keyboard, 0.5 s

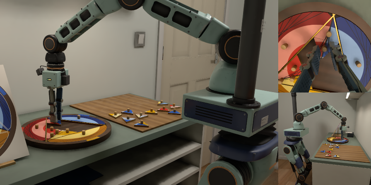R -311 361 1127, -1 100 0, 24 1 97, 24. Base. Camera 410, 1 22 98, 100 -4 0

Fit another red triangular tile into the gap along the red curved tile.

> d16 r23 w9 e3
